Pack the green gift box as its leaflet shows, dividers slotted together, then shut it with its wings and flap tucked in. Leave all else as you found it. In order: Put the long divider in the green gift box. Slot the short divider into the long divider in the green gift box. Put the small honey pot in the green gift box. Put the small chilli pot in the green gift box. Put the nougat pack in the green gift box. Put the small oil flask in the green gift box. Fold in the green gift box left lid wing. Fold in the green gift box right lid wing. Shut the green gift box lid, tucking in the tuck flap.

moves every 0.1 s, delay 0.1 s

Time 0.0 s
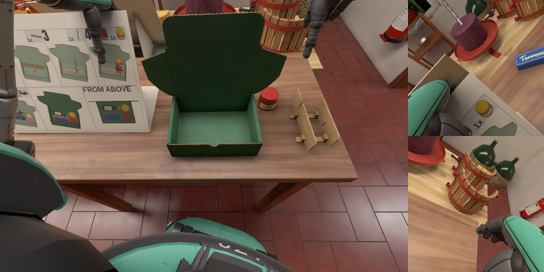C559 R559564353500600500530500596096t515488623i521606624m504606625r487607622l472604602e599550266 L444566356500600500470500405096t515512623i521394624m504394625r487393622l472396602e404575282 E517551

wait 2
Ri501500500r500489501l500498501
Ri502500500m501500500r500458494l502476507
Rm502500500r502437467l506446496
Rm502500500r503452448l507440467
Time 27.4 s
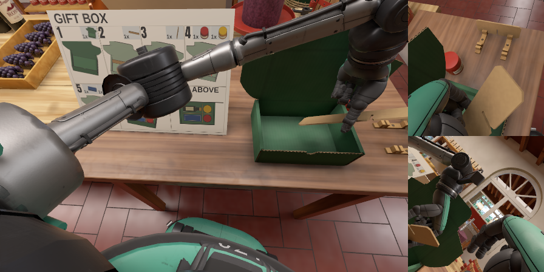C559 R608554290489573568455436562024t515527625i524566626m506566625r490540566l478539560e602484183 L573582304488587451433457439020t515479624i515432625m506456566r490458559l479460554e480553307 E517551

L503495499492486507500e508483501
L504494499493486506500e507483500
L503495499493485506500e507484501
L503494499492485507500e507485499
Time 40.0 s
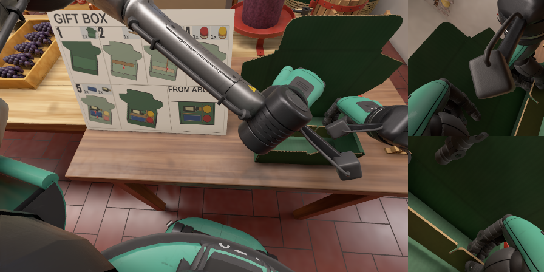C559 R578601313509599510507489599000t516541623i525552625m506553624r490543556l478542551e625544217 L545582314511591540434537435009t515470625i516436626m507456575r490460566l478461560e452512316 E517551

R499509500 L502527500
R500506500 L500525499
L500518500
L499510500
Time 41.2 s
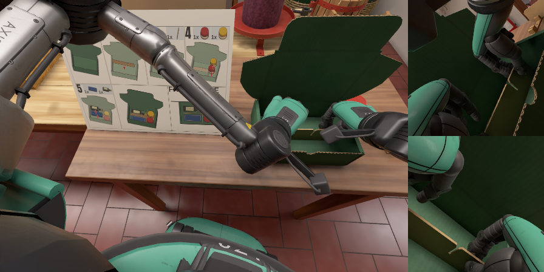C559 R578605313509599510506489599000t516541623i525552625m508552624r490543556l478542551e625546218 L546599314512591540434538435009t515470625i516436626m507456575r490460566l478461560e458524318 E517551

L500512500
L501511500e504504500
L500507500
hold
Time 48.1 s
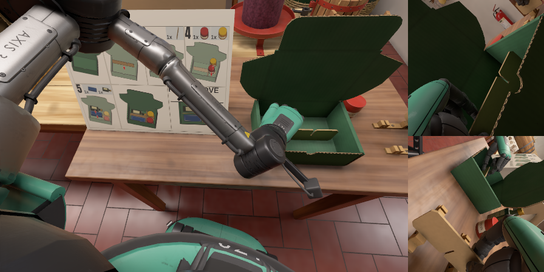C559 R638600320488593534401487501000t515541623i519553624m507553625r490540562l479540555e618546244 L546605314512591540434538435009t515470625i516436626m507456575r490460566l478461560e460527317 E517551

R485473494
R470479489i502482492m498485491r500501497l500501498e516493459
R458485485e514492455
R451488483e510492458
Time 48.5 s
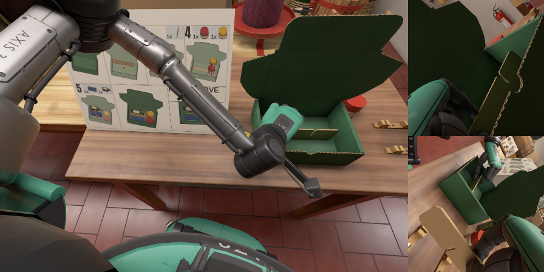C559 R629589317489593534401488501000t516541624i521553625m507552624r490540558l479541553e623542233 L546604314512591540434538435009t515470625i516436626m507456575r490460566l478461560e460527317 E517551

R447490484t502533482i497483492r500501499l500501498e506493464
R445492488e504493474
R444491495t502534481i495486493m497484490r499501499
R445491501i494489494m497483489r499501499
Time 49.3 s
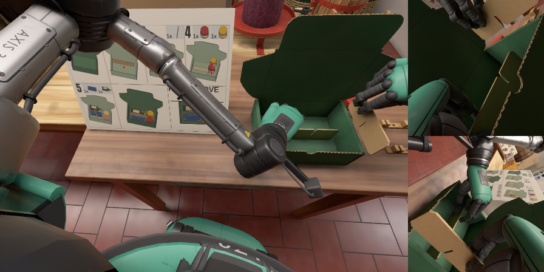C559 R583581316489593534401487501000t516541624i526552625m507553625r490543556l478542551e626540220 L546604314512591540434538435009t515470625i516436626m507456575r490460566l478461560e460527318 E517551

R462515514t503534481i493488494e495508520
R479523508e496508512
R492521503
R498510500t504533482i497483492
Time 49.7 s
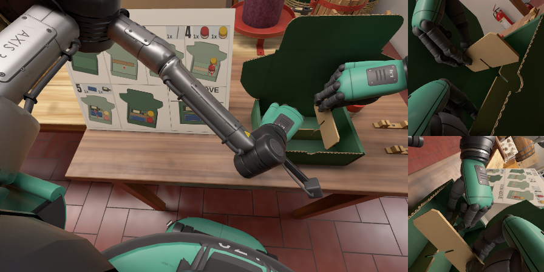C559 R570589321488593534401487501000t515541623i522554625m507553625r490543556l478542551e624543228 L546604314512591540434538435009t515470625i516436626m507456575r490460566l478461560e460527317 E517551

hold
hold
R500499500500499500500
R500501501498494498500
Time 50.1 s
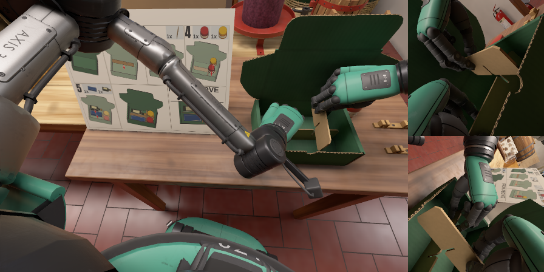C559 R569590321488593534401487501000t515541623i521554625m507552625r490543556l478542551e624544228 L546604314512591540434538435009t515470625i516436626m507456575r490460566l478461560e460527317 E517551

R500503502495490497500
R499506502496493497500
R499507501
R500507500
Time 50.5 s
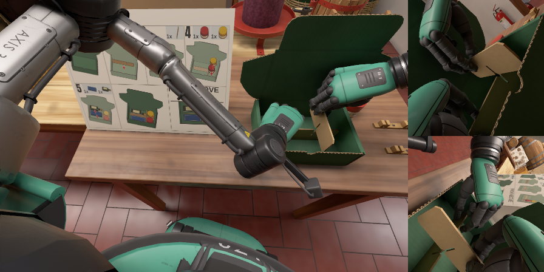C559 R569592321488595529401490492000t515541623i521554625m507552625r490543556l478542551e622545233 L546604314512591540434538435009t515470625i516436626m507456575r490460566l478461560e460527317 E517551

R500508499
R500509499
R500509500
R500506500
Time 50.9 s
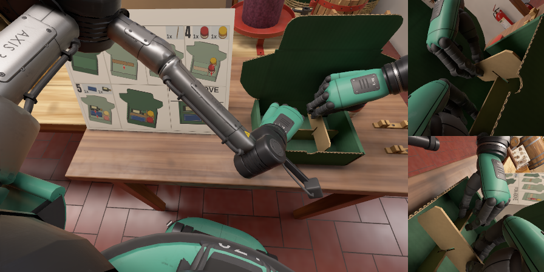C559 R569596321488595529401490492000t515541623i521554625m507552625r490543556l478542551e622546234 L546604314512591540434538435009t515470625i516436626m507456575r490460566l478461560e460527317 E517551

hold
hold
hold
hold
hold
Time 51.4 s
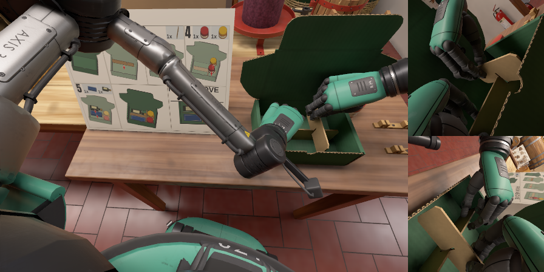C559 R569597321488595529401490492000t515541623i521554625m507552625r490543556l478542551e621547233 L546604314512591540434538435009t515470625i516436626m507456575r490460566l478461560e460527317 E517551

R499501500
R499502500500500499500
R499504500
R499504500
R500505499
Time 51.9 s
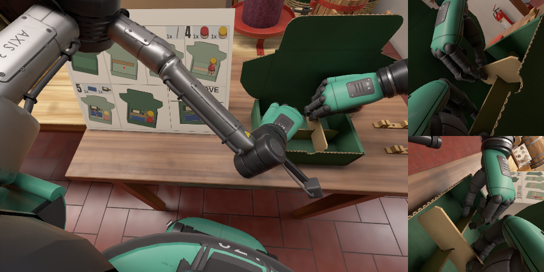C559 R569598321489595529401491492000t515541623i521554625m507552625r490543556l478542551e621547234 L546604314512591540434538435009t515470625i516436626m507456575r490460566l478461560e460527317 E517551

R500505499
R500506500
R500506500t503532482i498482491
R500505500
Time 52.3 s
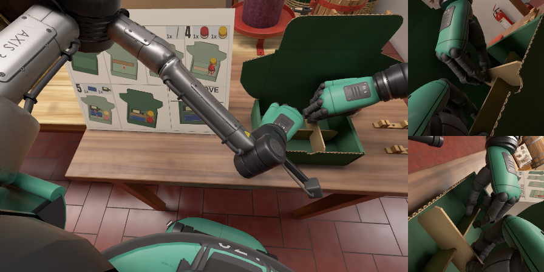C559 R569601321489595529401491492000t515541623i521554625m507552625r490543556l478542551e621548234 L546604314512591540434538435009t515470625i516436626m507456575r490460566l478461560e460527317 E517551

R500505500i497484492
R499505500i496487494m498483489
R499505500i498484492
R500505500t503532483i500480490m499484491
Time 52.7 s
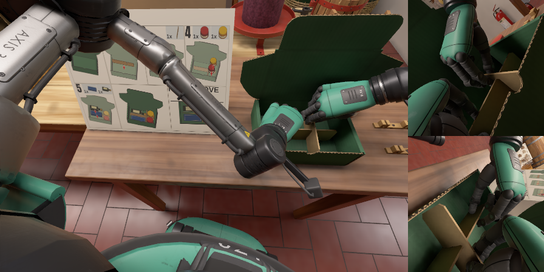C559 R569603321489595529401491492000t515542623i521554625m506552624r490543556l478542551e621549234 L546604314512591540434538435009t515470625i516436626m507456575r490460566l478461560e460527317 E517551

R500506500i497483492m500485491
R500506499i496487494
R500506499
R500507499t503533482i494489495
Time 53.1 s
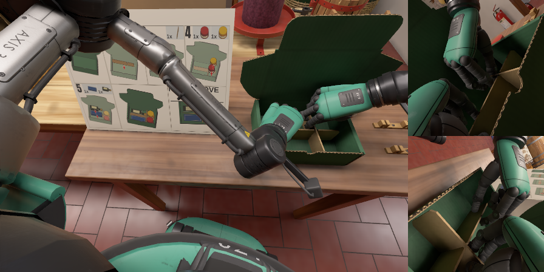C559 R569605321489595529401491492000t515541623i526553625m504552625r490543556l478542551e621550234 L546604314512591540434538435009t515470625i516436626m507456575r490460566l478461560e460527318 E517551

R500499500500500500500i496486494m501485491
R500499501
hold
hold
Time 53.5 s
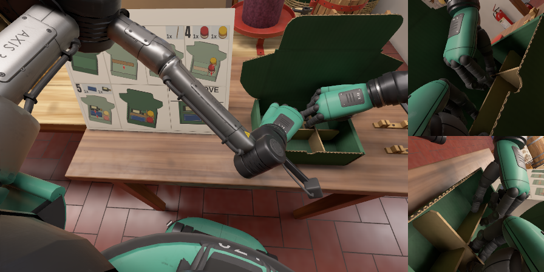C559 R569605321489595529401491492000t515541623i526553625m505553625r490543556l478542551e621550233 L546604314512591540434538435009t515470625i516436626m507456575r490460566l478461560e460527317 E517551

hold
hold
R500499500t502519492i497493497m500491495 L500487500t500504500i500496500
Rt500502500i500499500m500499500 L500475499t500510500i500491500
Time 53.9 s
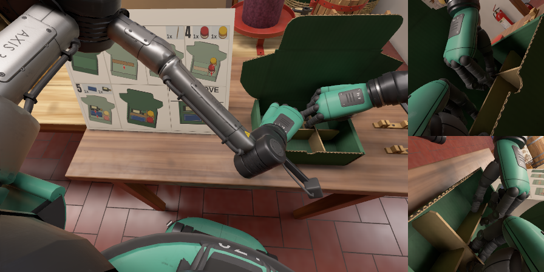C559 R569605321489595529401491492000t515541623i526553625m505553625r490543556l478542551e621550234 L546604314512591540434537435009t515470625i516436626m507456575r490460566l478461560e460527317 E517551

R500498500t500499500i500501500m500501500 L499468495t500515500i500486500e495480499
Rt500499500i500502500m500501500 L499465490t500514500i500486500e497478498
Rt500499499m500502499 L499458485e495477498
R500498499t500499500i500503500m500502500 L499452484e494477497
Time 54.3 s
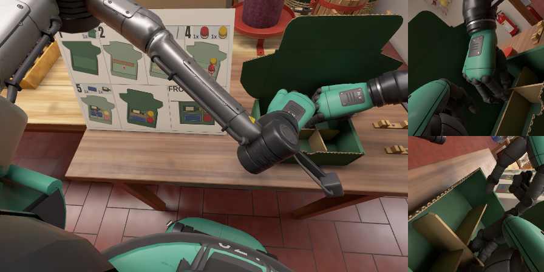C559 R569604321489595529401491492002t515538624i526555625m504555625r490543556l478542551e621550234 L545590311512591540434538435032t515486625i516420626m507456575r490460566l478461560e458520317 E517551

R500489499t500492500i500508500m500508500r500498502l500499501 L499448488497499499500e489476496
R501478498t500493500i499507500m501507500r500498506l501498505 L498446494495498498500e482475496
R509473492497504500500i498505500r500500505l500498504e502494498 L495446501495498498500e476477495
R519472484493508500500m502502500r500500503l500500504e509485482 L491448508495499498500e470480494
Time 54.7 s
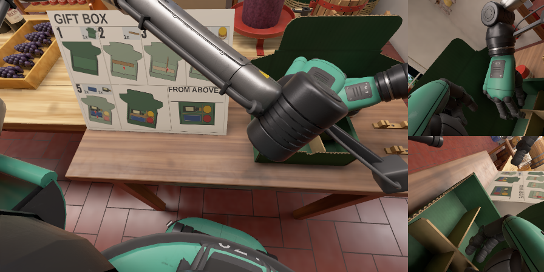C559 R570598321489595529401491493015t514532624i525562625m505562625r490541560l478540554e621548233 L545568307513592537436536433036t515488625i516418626m507456575r490460566l478461560e453510316 E517551

R528471478491511501500r500500502l500499504 L484452515495498497500e461485493
R533468477490513501500r500500502l501499504 L477456522494498497500
R537470484489514501500r500500502 L471462527494498498500
R541473493488514500500r500500502 L467467530495498498500
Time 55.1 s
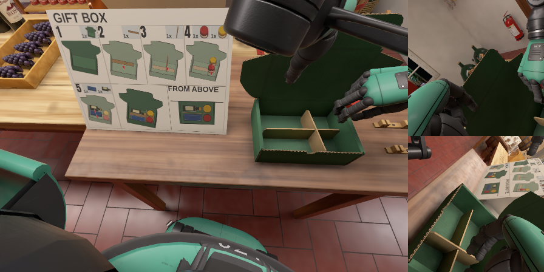C559 R582585311492598518401490511017t515531624i524563625m506563625r490541563l479539558e625541223 L537547314516594529439533428036t515488625i516418626m507456575r490460566l478461560e436503313 E517551

R544479504488514500500r500500502l500500501 L464473532495498497500e451507485
R545483512488514501500 L462478533495498498500e454507482
R544487518489515501500r500499501 L460483533496498498500
R543490521489514500500r500499501 L458488533497499498500
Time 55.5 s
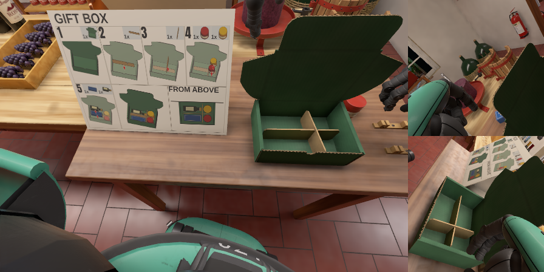C559 R601577313492600502406492534017t515531624i524563625m506563625r490541565l478539560e625538224 L522537327518596523442529424036t515488625i516418626m507456575r490460566l478461560e415506307 E517551

R538493521489513499500 L456493533496499498500
R532497519490513499500 L455496533495498498500
R526504515492510499500 L455498532494497498500
R521510511495506499500 L455500531494497498500
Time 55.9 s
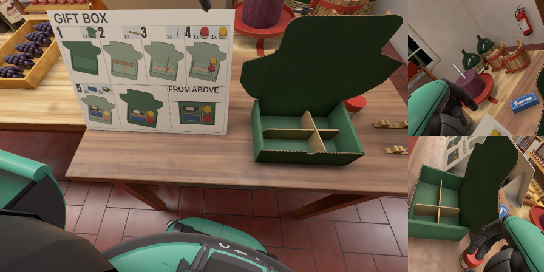C559 R617574320491599488415498552017t515531624i524563625m506563625r490540566l478539560e623537236 L503534341521596517445526421036t515488625i516418626m507456575r490460566l478461560e399514297 E517551

R512509506498503499500 L455503531494498498500e480510479
L455504530495498497500
L454504530495498497500
R500499500500500500500 L454506530495498498500
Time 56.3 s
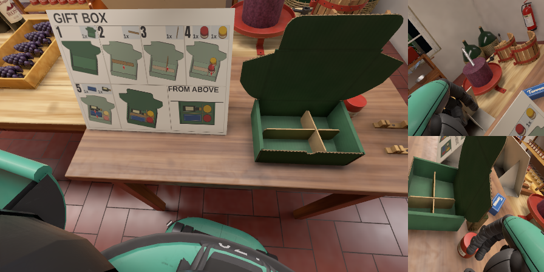C559 R621577322491598485417500555017t515531624i524563625m506563625r490540566l478539560e620537241 L483535354525596509448521417036t515488625i516418626m507456575r490460566l478461560e390519289 E517551

L455507530495498498500
L455508529495498498500
L455509529495498498500
L455510529495497497500
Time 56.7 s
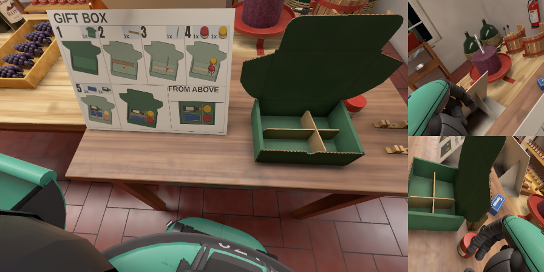C559 R621577322490598485417500555017t515531624i524563625m506563625r490540566l478539560e620537241 L464538367528596502451516414036t515488625i516418626m507456575r490460566l478461560e386523284 E517551

L455512529494497497500
L456515529493497497500
L457519528493497497500e506498511
L459523527493497497500
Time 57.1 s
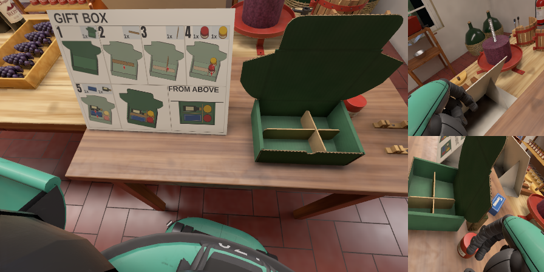C559 R621577322490598485417500555017t515531624i524563625m506563625r490540566l478539560e620537242 L445544379533594493455510411036t515488625i516418626m507456575r490460566l478461560e387524286 E517551

L462527525495498498500
L465535522496498499500
L472541518496498498500
L480544513496498498500
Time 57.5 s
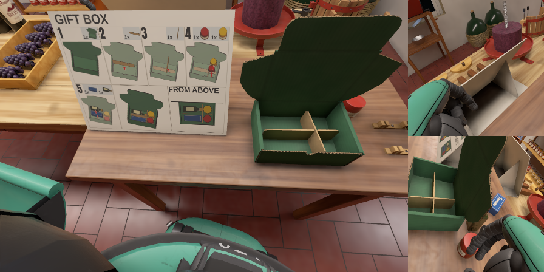C559 R621577322490598485417500555017t515531624i524563625m506563625r490540566l478539560e620537242 L429558390537592487458504409036t515488625i516418626m507456575r490460566l478461560e391525292 E517551

L489540508497498499500
L496531503498498499500
L499517500499499500500
hold
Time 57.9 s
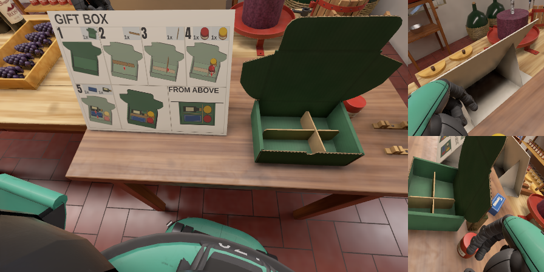C559 R621577322490598485417500555017t515531624i524563625m506563625r490540566l478539560e620537242 L425573392539590483460500408036t515488625i516418626m507456575r490460566l478461560e394530295 E517551

hold
L500500500500500500500
L500500500
L501501499t500503500i500498500
L504508498499501498500t500507500i500494500
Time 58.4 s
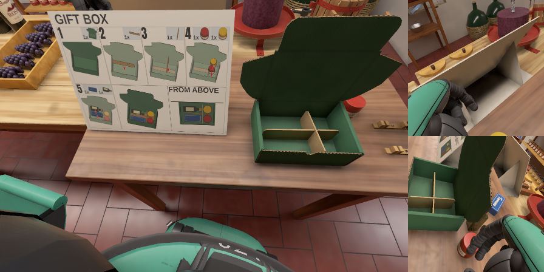C559 R621577322490598485417500555017t515531624i524563625m506563625r490540566l478539560e620537242 L425574392539591483460500408036t515488625i516418626m507456575r490460566l478461560e395530296 E517551

L508518496498503496500e503503504
L510526495498504495500
L508529496498503495500i499499500
L506530497498502496500
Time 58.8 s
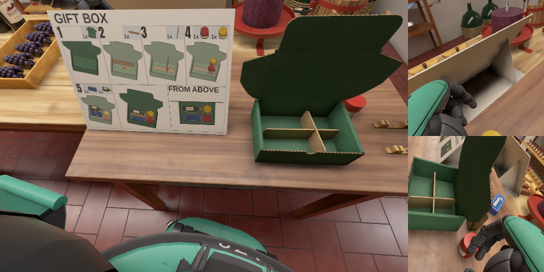C559 R621577322490598485417500555017t515531624i524563625m506563625r490540566l478539560e620537242 L428580391542588480457500410045t515494625i516412626m507456575r490460566l478461560e395532296 E517551

L504529498
L502525498500500500500
L501521499
L500512500
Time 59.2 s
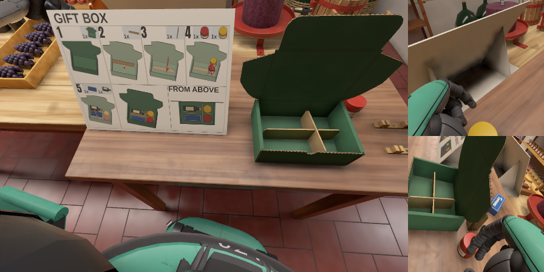C559 R621577322490598485417500555017t515531624i524563625m506563625r490540566l478539560e620537241 L430593389545586477455500411046t515495625i515412626m507456575r490460566l478461560e397536298 E517551

hold
hold
hold
hold
L500508500t500499500i501501500
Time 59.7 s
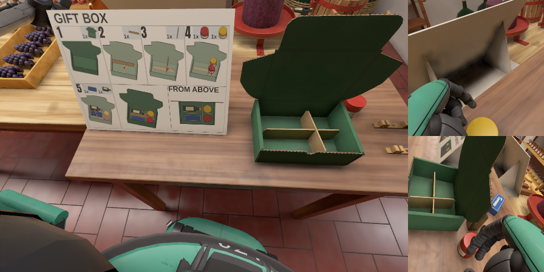C559 R621577322490598485417500555017t515531624i524563625m506563625r490540566l478539560e620537242 L430596390545586477455500411046t515495625i515412626m507456575r490460566l478461560e398538298 E517551

L501515500
L501516500t500494500i500506500m500500498r500500498l501500499
L501513500t500498500i500502500m499500500r500501500l501500500
L500507500t500497500i500503500m499500500r500500499
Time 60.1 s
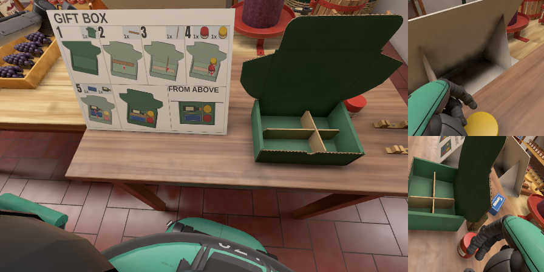C559 R621577322490598485417500555017t515531624i524563625m506563625r490540566l478539560e620537241 L431601390545586477455500411041t515492625i515416626m507456574r490460565l479461559e399540299 E517551

Lt500501500i500498500m500500501r500500501
hold
hold
L500501500t500499500i500501500
Lt500497500i500503500
